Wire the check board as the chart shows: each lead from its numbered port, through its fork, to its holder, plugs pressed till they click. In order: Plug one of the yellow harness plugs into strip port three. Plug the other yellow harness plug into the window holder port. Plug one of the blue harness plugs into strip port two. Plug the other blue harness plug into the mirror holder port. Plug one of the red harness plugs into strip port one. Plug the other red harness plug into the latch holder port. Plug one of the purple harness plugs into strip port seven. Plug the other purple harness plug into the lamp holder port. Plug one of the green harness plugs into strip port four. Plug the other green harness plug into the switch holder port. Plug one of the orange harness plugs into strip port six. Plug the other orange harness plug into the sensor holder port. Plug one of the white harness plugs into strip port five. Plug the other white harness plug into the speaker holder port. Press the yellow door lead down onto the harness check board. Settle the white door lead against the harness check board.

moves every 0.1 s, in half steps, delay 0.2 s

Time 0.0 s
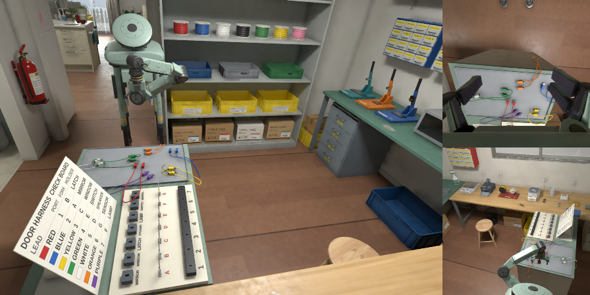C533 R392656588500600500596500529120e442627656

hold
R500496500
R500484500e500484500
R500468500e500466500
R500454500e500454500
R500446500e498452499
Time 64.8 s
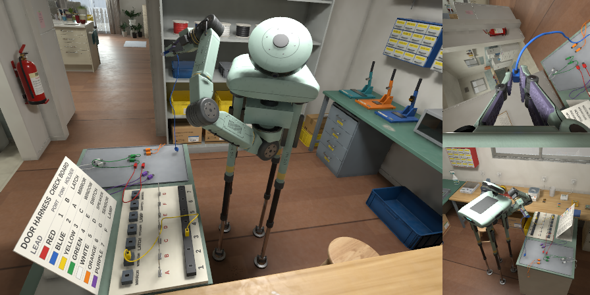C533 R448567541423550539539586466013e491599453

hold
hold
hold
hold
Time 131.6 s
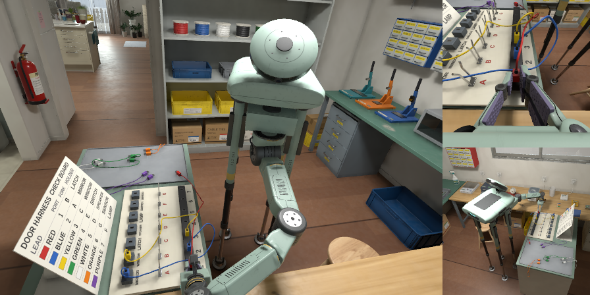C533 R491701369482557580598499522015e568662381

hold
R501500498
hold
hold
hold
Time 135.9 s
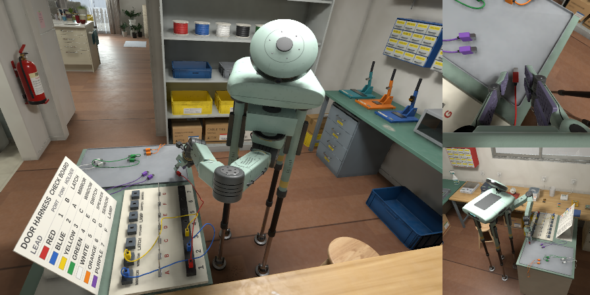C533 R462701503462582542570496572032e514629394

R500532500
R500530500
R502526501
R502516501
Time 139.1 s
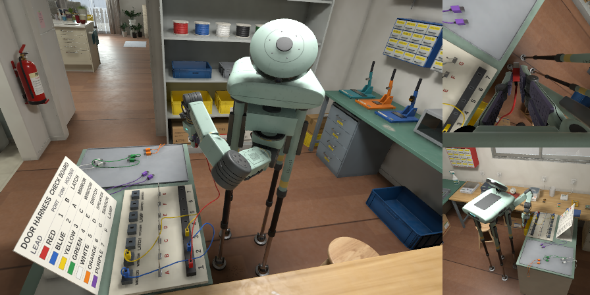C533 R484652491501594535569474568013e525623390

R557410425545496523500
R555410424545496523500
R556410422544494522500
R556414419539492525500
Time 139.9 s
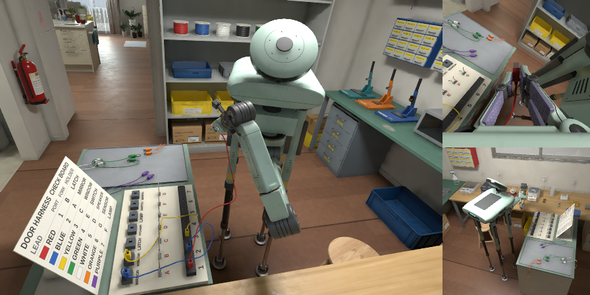C533 R508615458466559574576470558013e567656380

R540484417448474533500
R537486417445472531500e580476518
R538488420445472528500e611474534
R539486421443470527500e636480551
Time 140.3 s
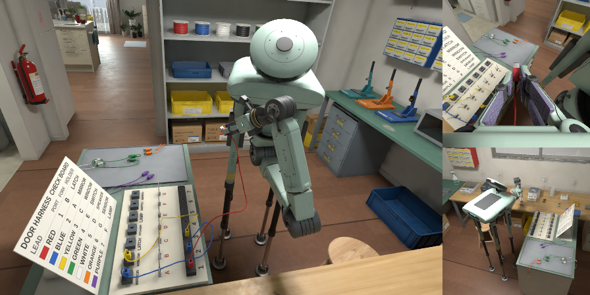C533 R518610441439564547567511573013e582652383

R541486420445468525500e643488570
R543488420445466521500
R558500414453464514500e612524581
R574512410463462509500e610540593
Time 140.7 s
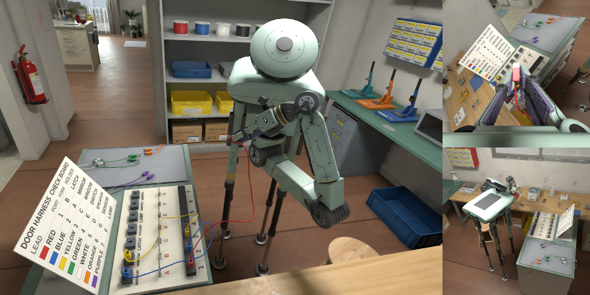C533 R526608424421562505545551573013e609650394

R589530420486466499500e600546599
R596548428506470489500e594534613
R601558434521474486500e587522622
R603564441528476487500e572512621
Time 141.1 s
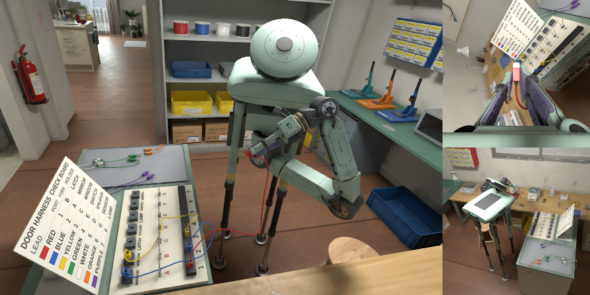C533 R542612406422557474526567570013e630658415

R602564443533476488500e557498612
R600564441533476488500e546484603
R602562443533478488500e540466603
R602562443531478489500e531452593
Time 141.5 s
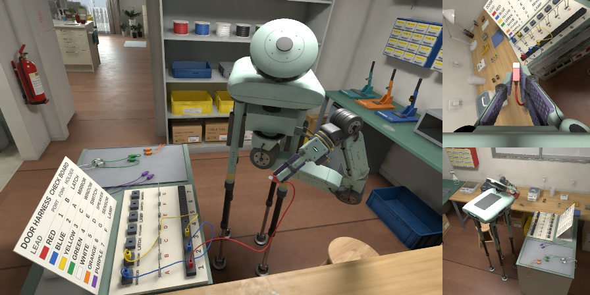C533 R563625393432569475518548586013e643659438

R602562443531478489500e519452566
R599564443533478490500
R597562442532478492500e504448524
R597560442533480493500e502434520
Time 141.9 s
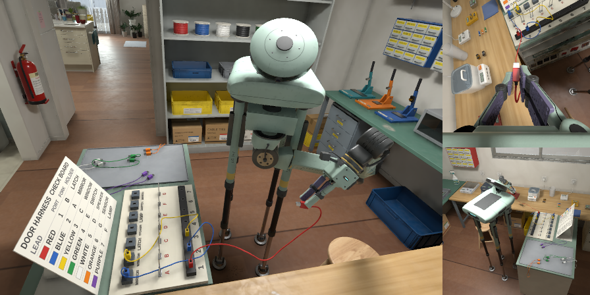C533 R584638381440579483507526596013e648652452

R599560443533480493500e496428502
R597562442532480495500e490442477
R590558444529480495500e486448466
R581552452528482497500e484462452
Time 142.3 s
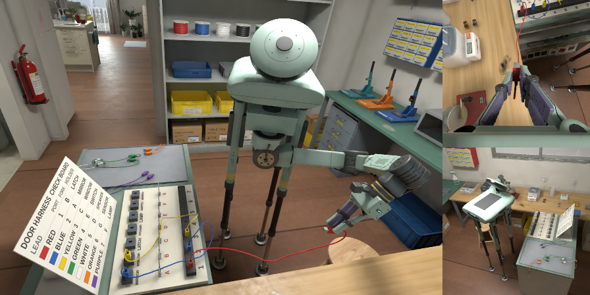C533 R605651369445583495494502600013e647639452

R560538463520488498500e485470458
R537526473512492497500e486474469
R517510485e492482481
Re497490495
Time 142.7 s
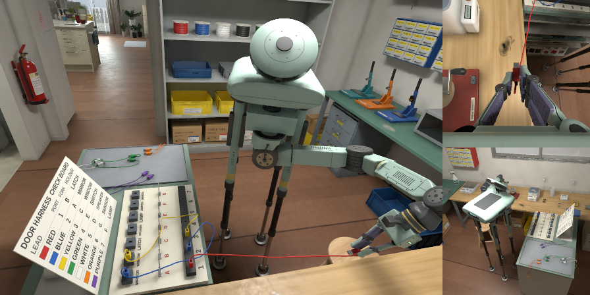C533 R620661361445583504483484597013e644632444

R501500498
hold
R501500498502500501500
hold
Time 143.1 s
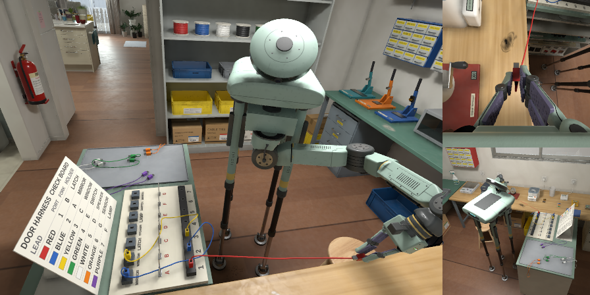C533 R622662359446584504482483597013e644631444

R490502503500502497500
R474504507501508493500
R449506513500516487500
R422510518499524482500
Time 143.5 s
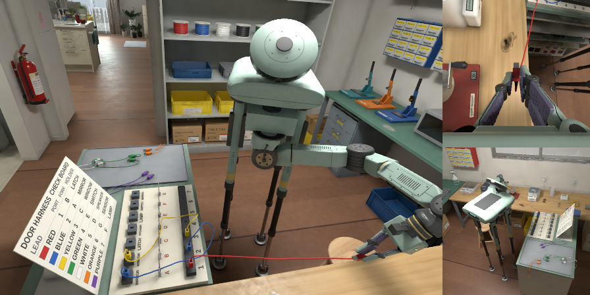C533 R620662360447584505482483597013e644631444

R400512523496530476500
R385514526495534473500e487464487
R378514528494536472500
R378516528492536471500
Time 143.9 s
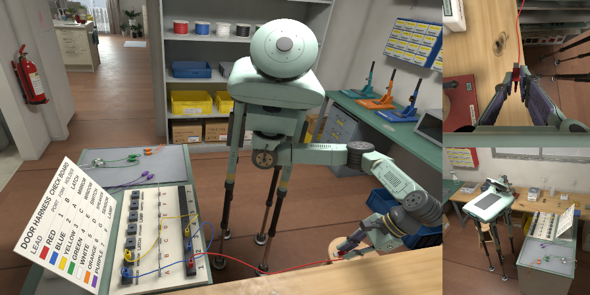C533 R603664364462592512498486599013e642626443

R378516528491534473500
R376516527490534474500
R378516528487536474500
R378516528485536473500e451486423
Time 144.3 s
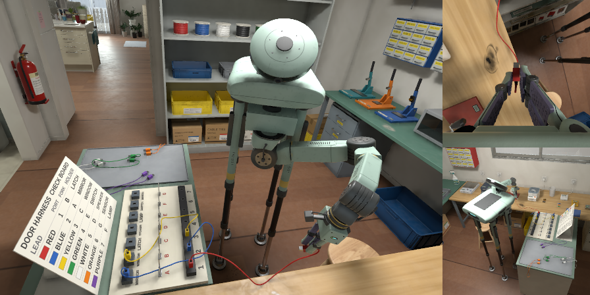C533 R577668370486598513521490597013e636618434

R378514526483534476500e440490414
R375516526483534476500e427500402
R375514526482536478500e413492403
R376516524482538484500e401486412
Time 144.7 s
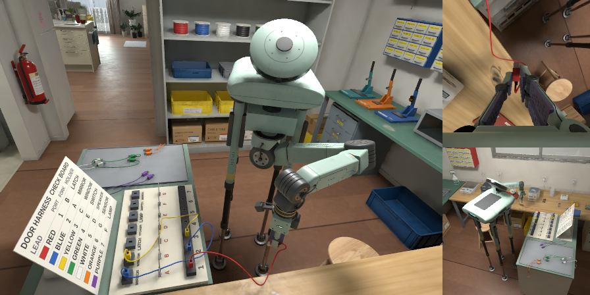C533 R551671376508600503544494589013e623614416

R377516523483542486500e394504411
R374516520483550489500e389514417
R375518516487558494500
R386516512491562498500
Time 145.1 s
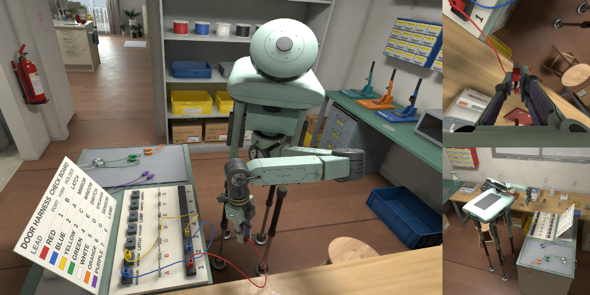C533 R525675381519597486568497573013e600614397

R397514508498568503500
R412514502503568505500
R423514498508568506500
R433512495512566504500
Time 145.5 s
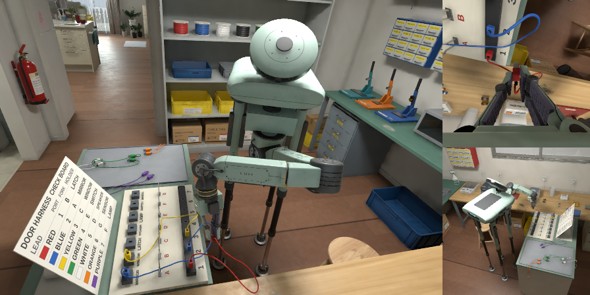C533 R501678384511596474593499535013e584617389

R438510494513566503500
R441510494513566500500
R444510497511568499500
R452510503510566497500e470516489
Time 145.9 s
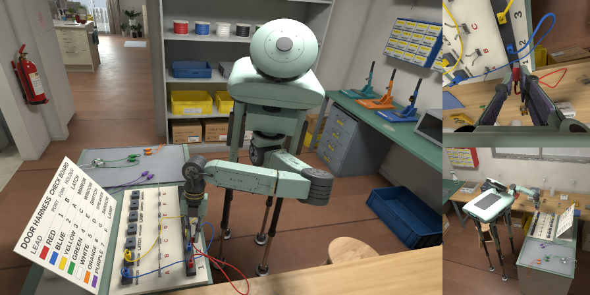C533 R487681383497598481599500487013e577625385

R460510512507566498500e473512492
R471510520504568498500
R482512529503566500500
R487510533502568501500
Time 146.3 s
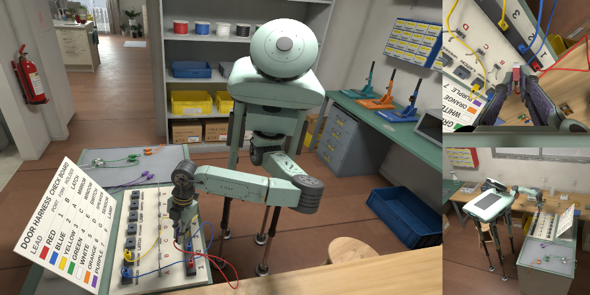C533 R477683385493599489582500443013e571629383

R487508533500566500500
R488508531500562500500
R489508527500552500500
R492506519500538500500
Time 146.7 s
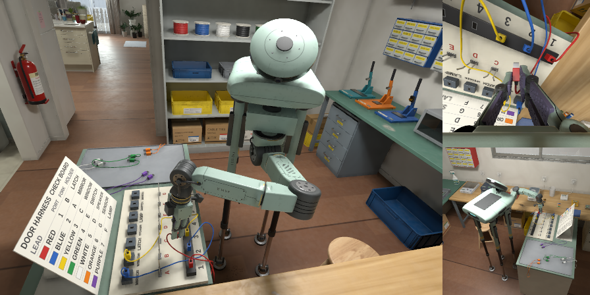C533 R474685391489599495546500411013e570633382

R496502512500524500500
R499500504
hold
hold
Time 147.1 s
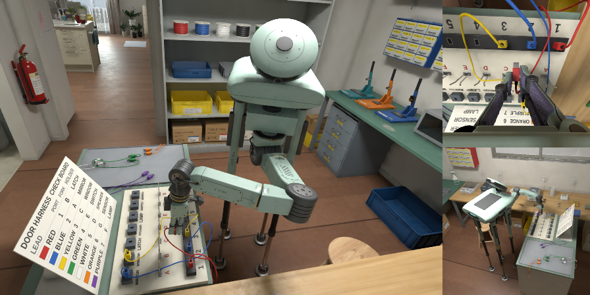C533 R473686395488599497522500402013e569635381

hold
R484500495
R469500491
R463500489
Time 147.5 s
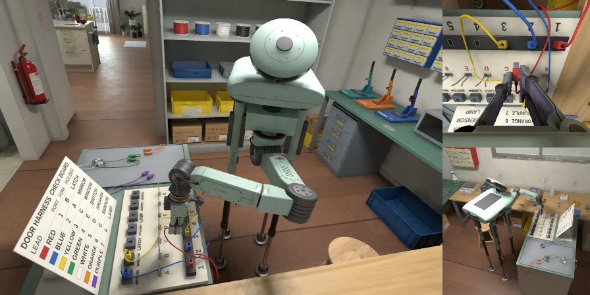C533 R472686394488599497522500403013e568635381

R466500488
R479500494
hold
R500500500
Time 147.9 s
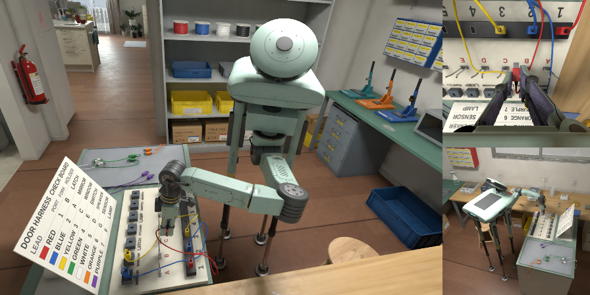C533 R465686393488599498522500403013e561635381

hold
R497500498
R486500492
R471502485
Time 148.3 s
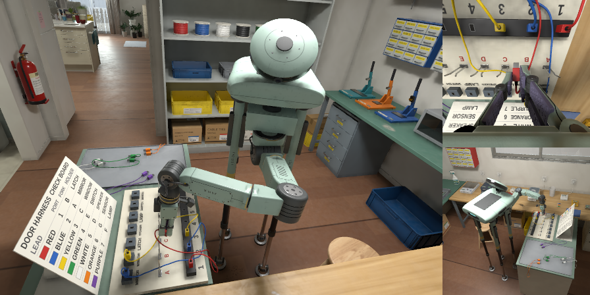C533 R465686392488599497522500403013e561635381

R451502482500500503500
R438506484
R440516486497500500500
R449528487498500496500
